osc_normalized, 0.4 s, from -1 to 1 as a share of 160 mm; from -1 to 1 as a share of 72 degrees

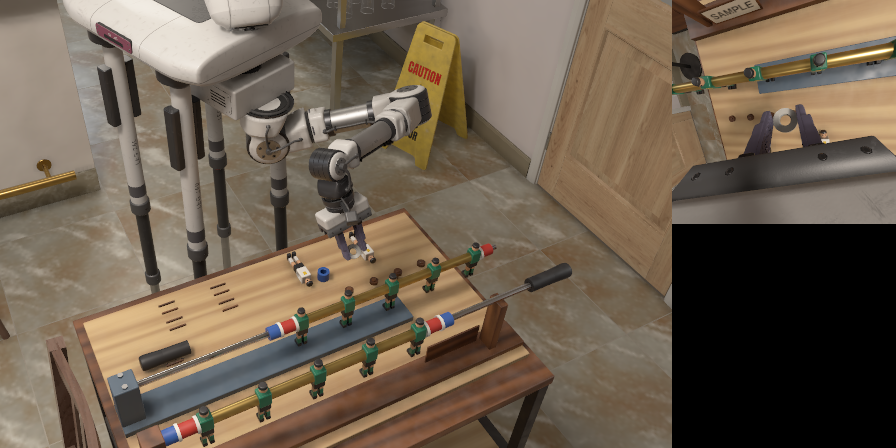R 615 -101 202, 32 7 -94, -26 -95 -16, 33. Base. Camera 1338 -1047 1371, -47 57 -68, 75 66 4

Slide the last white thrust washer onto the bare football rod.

[0.154, 0.255, 0.008, -0.138, 0.009, 0.372, 0.99, 0.000, 0.000, 0.000]
